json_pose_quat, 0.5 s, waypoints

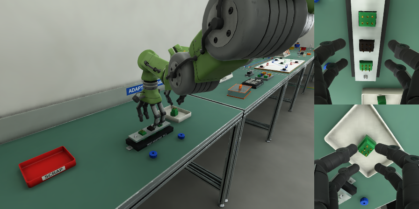R 585 -246 86, 0 0 -100, -63 -77 0, 26, tips 18 -21 147, 18 21 147, -18 21 147, -18 -21 146. L 522 -3 84, 0 1 -100, 100 0 0, 65, tips 18 40 147, 18 -40 147, -18 -40 147, -18 40 147. Base. Camera 13 479 459, 64 -66 -39, -72 -70 0
{"right": {"position": [0.585, -0.246, 0.086], "rotation": [0.002, -0.942, 0.336, 0.000], "gripper": 0.026, "thumb": [0.018, -0.021, 0.147], "index": [0.018, 0.021, 0.147], "middle": [-0.018, 0.021, 0.147], "ring": [-0.018, -0.021, 0.146]}, "left": {"position": [0.522, -0.003, 0.084], "rotation": [0.003, -0.709, -0.706, -0.003], "gripper": 0.065, "thumb": [0.018, 0.040, 0.147], "index": [0.018, -0.040, 0.147], "middle": [-0.018, -0.040, 0.147], "ring": [-0.018, 0.040, 0.147]}, "base": [0.000, 0.000, 0.000]}

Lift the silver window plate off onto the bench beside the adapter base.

{"right": {"position": [0.585, -0.245, 0.086], "thumb": [0.018, -0.021, 0.146], "ring": [-0.018, -0.021, 0.147]}, "left": {"position": [0.522, -0.003, 0.054], "rotation": [-0.002, -0.708, -0.706, 0.000], "thumb": [0.018, 0.039, 0.147], "index": [0.018, -0.039, 0.147], "middle": [-0.018, -0.039, 0.147], "ring": [-0.018, 0.039, 0.147]}}
